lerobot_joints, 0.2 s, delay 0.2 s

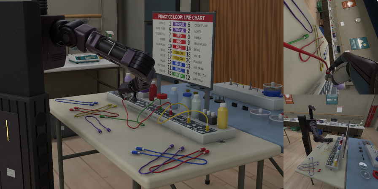R joints 17 70 -50 107 -40 28 45, 413 -185 81, 60 32 -73, -16 95 28, 1, tips 11 29 104, 13 49 105, 5 38 53, -8 35 47, -18 35 43. Torso joints 647. Base. Camera -1146 -1191 526, 84 49 -22, 50 -86 0
{"j1.pos": 17.0, "j2.pos": 70.0, "j3.pos": -50.1, "j4.pos": 107.0, "j5.pos": -40.3, "j6.pos": 27.7, "j7.pos": 44.9, "grip.pos": 2, "thumb_x.pos": 11.4, "thumb_y.pos": 29.5, "thumb_z.pos": 104.3, "index_x.pos": 13.3, "index_y.pos": 49.1, "index_z.pos": 104.9, "middle_x.pos": 5.1, "middle_y.pos": 37.7, "middle_z.pos": 53.0, "ring_x.pos": -8.3, "ring_y.pos": 35.4, "ring_z.pos": 47.2, "little_x.pos": -18.3, "little_y.pos": 34.7, "little_z.pos": 42.7, "t1.pos": 646.7, "forward.pos": 0.0, "left.pos": 0.0, "turn_left.pos": 0.0}

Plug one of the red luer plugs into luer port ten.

{"j1.pos": 9.5, "j2.pos": 76.1, "j3.pos": -44.9, "j4.pos": 114.7, "j5.pos": -24.7, "j6.pos": 9.6, "j7.pos": 57.0, "grip.pos": 0, "thumb_x.pos": 12.4, "thumb_y.pos": 38.5, "thumb_z.pos": 101.3, "index_x.pos": 14.3, "index_y.pos": 41.1, "index_z.pos": 101.9, "middle_x.pos": 5.0, "middle_y.pos": 37.7, "middle_z.pos": 52.8, "ring_x.pos": -8.3, "ring_y.pos": 35.3, "ring_z.pos": 47.0, "little_x.pos": -17.8, "little_y.pos": 34.0, "little_z.pos": 43.2, "t1.pos": 646.7, "forward.pos": 0.0, "left.pos": 0.0, "turn_left.pos": 0.0}
